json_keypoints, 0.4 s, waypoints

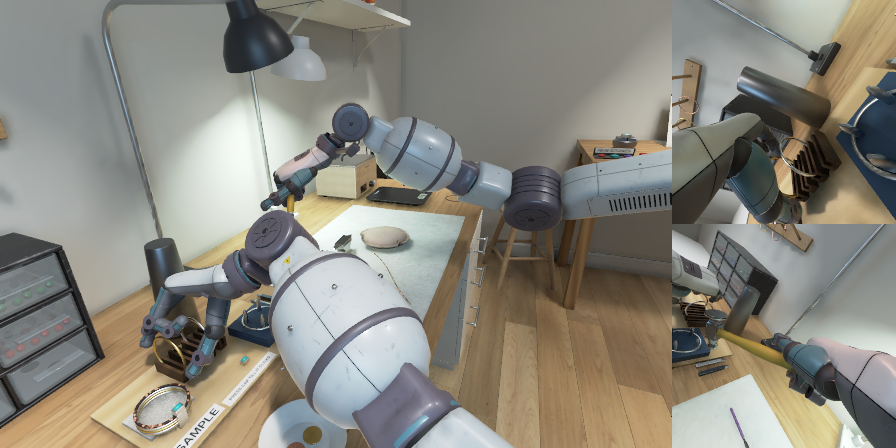R 1044 -92 138, 14 1 -99, 86 49 13, 0, tips 83 119 97, 33 54 71, 7 54 66. L 1040 291 52, 22 54 -81, -97 1 -26, 51, tips 21 -9 153, 22 -106 155, 9 -54 93. Base. Camera 601 559 426, 42 -82 -38, -90 -44 -6
{"right": {"points": [1027.0, -93.2, 256.4, 1035.6, -96.8, 136.3, 1052.8, -87.1, 138.9], "thumb": [82.6, 119.1, 97.4], "index": [32.5, 53.8, 70.8], "middle": [7.4, 54.0, 66.0]}, "left": {"points": [1013.1, 226.5, 149.0, 1006.0, 291.8, 42.6, 1074.1, 291.1, 60.9], "thumb": [20.8, -9.2, 152.9], "index": [21.6, -106.3, 154.5], "middle": [8.7, -53.9, 92.6]}, "base": [0.0, 0.0, 0.000]}

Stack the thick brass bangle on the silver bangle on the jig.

{"right": {"points": [1027.1, -93.7, 257.1, 1035.3, -96.8, 137.0, 1052.6, -87.1, 139.6], "thumb": [84.0, 117.8, 98.0], "index": [32.9, 55.6, 69.6], "middle": [7.0, 56.1, 66.1]}, "left": {"points": [1013.0, 225.8, 149.0, 1009.6, 291.0, 43.6, 1070.2, 290.4, 59.9], "thumb": [21.8, -15.2, 152.9], "index": [21.6, -101.2, 154.5], "middle": [8.7, -54.7, 93.2]}, "base": [0.0, -0.1, 0.000]}
